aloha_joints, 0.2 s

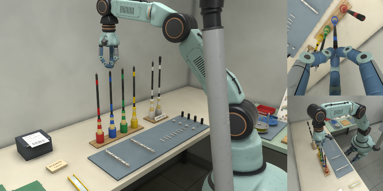R joints -12 23 51 -3 95 1, 538 100 370, 2 -1 -100, 99 17 2, 0, tips 0 -7 146, 8 5 146, -7 4 147. Torso joints 161. Base. Camera -342 762 603, 67 -67 -33, -71 -71 1
[-0.204, 0.397, 0.882, -0.050, 1.653, 0.026, 0.00, 0.000, -0.007, 0.146, 0.008, 0.005, 0.146, -0.007, 0.004, 0.147, 0.161, 0.000, 0.000, 0.000]

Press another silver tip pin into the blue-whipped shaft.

[-0.204, 0.394, 0.898, -0.049, 1.640, 0.027, 0.00, 0.000, -0.003, 0.144, 0.002, 0.003, 0.142, -0.002, 0.000, 0.144, 0.161, 0.000, 0.000, 0.000]
